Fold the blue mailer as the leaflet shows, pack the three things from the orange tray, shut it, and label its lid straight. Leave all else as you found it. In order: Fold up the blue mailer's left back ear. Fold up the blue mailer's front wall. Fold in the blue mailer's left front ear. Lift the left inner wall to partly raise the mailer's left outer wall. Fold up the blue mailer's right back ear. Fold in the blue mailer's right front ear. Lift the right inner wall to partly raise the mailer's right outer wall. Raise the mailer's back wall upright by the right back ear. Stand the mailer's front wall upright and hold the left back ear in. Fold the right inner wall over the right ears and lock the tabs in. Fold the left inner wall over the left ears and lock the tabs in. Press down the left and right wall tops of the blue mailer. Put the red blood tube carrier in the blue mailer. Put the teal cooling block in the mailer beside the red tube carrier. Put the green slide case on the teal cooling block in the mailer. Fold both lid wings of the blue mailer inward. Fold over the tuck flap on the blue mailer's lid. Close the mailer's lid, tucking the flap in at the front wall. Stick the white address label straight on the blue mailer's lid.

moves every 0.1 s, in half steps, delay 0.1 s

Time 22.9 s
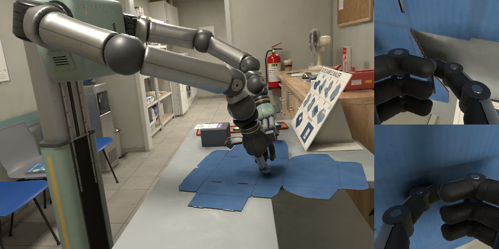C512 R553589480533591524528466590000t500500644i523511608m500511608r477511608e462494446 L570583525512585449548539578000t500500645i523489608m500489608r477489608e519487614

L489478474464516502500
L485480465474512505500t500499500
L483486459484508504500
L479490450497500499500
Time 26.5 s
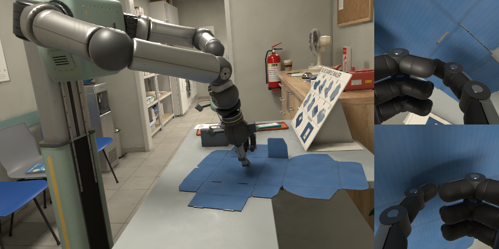C512 R537582486525593526531467589000t500494648i523511609m500511608r477511608e456491436 L527572529517596476479527594000t500500645i523489608m500489608r477489608e519485617

R486530504 L399530477507452517500e513496412
R496532502501500502500 L406532472506454515500e510492405
R498528501 L417538474505460513500e499506416
R498518501 L444550485504472509500e491524443
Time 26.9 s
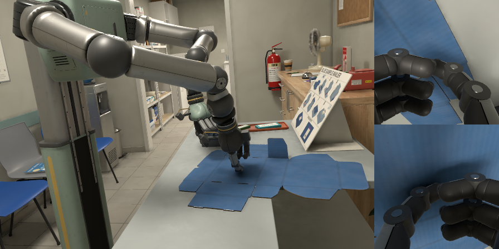C512 R533588487522594527532466588000t500500646i523511609m500511608r477511608e455494437 L506578525512598486444519581000t500500645i523489608m500489608r477489608e521487601

Rt500497501 L471560493502486506500e488534472
Rt500495502 L489552500
Rt500494503 L499532503
Rt500493504 L501514502
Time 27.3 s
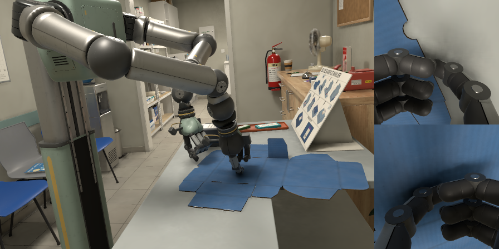C512 R534590487523593528532466588000t500504642i523511609m500511608r477511608e455495437 L498590522509599490433514573000t500500645i523489608m500489608r477489608e518492592

Rt500493504
Rt500492504 Lt500502502
Rt500492505
Rt500491505 Lt500503503
L506500498t500504503
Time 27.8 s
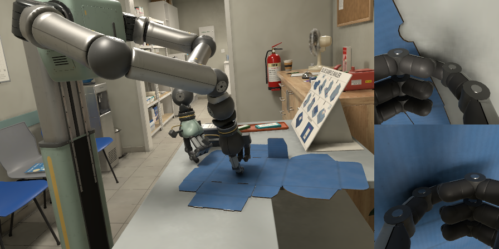C512 R534589487523593528532466588000t500503643i523511609m500511608r477511608e455495437 L498591523509599489434514573000t500498643i523489608m500489608r477489608e518493593

Rt500490505 L509496496
L513496495499500498500t500505503
Rt500489506 L516498496497500497500
Rt500488506 L514500496497500497500
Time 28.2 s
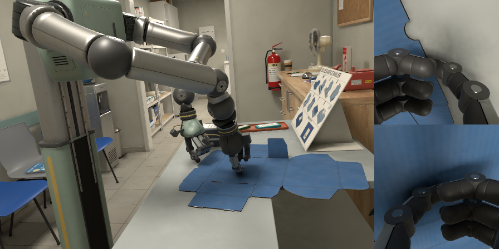C512 R534589487523593528532466588000t500503643i523511609m500511608r477511608e455495437 L499590522510599489434515573000t500500645i523489608m500489608r477489608e518493593

L514502498497500497500
Rt500488506 L513500499
L511500500t500498500
Rt500488506 L508498499
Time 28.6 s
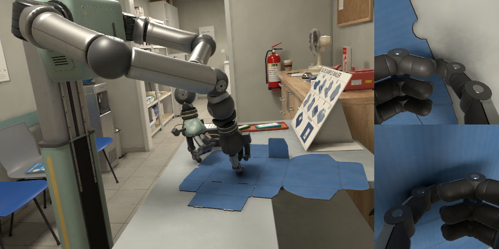C512 R534589487523593528532466588000t500502644i523511609m500511608r477511608e455495437 L501590521511599487434517573000t500504647i523489608m500489608r477489608e519493594

Rt500488506 L506494500t500496499
Rt500487506 L506492500
L504488500t500495498
L506482500502500499500t500494497
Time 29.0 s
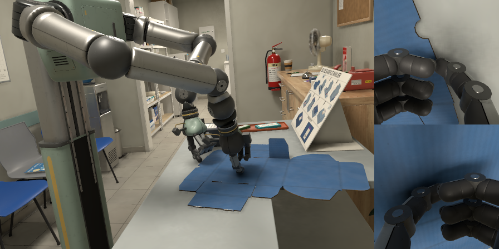C512 R534589487523593528532466588000t500502645i523511609m500511608r477511608e455495437 L502589521511599487434517573000t500505648i523489608m500489608r477489608e519492594

Rt500486506 L508478499503500501500
L509476496503498503500t500493497
L507480497507500506500t500497498
L509480496509500507500t500499499e506476478
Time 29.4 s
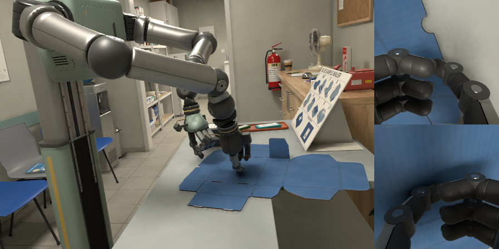C512 R534589487523593528532466588000t500501645i523511609m500511608r477511608e455495437 L503585520510599489433515573000t500500646i523489608m500489608r477489608e519490593

Rt500485506 L511478495510500509500t500501500e507468475
L513478495510500509500t500501500e505466472
L513480495510500509500e504470472
Rt500485506 L513482495508500508500e503472475
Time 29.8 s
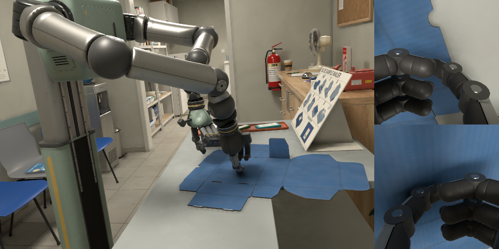C512 R534589487523593528532466588000t500501645i523511609m500511608r477511608e455494437 L505581519504600496433505574000t500500645i523489608m500489608r477489608e521484588

L509486496507500506500e501474478
L506490498e501478482
L500494500e501486493
L487492505497500499500e503490507
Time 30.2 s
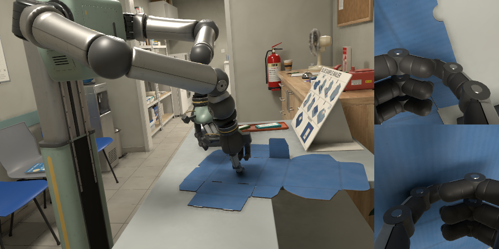C512 R534589487523593528532465588000t500500645i523511609m500511608r477511608e455494437 L507578518500600501433499574000t500500645i523489608m500489608r477489608e521478583

L474492511494500496500e504494514
Rt500485507 L466502517490500491500
L462516518488500488500
L462532518489500489500
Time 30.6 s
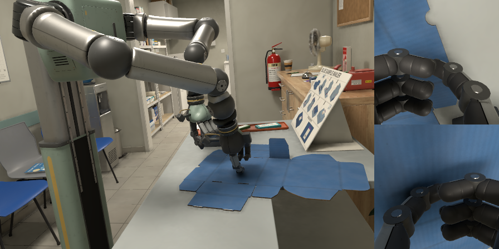C512 R534589487523593528532465588000t500500645i523511609m500511608r477511608e455495437 L502578521504600496433506574000t500500645i523489608m500489608r477489608e522478587

Rt500485507 L469544513490500491500e494544522
Rt500485506 L482544508e492546516
L491536504
L498518501
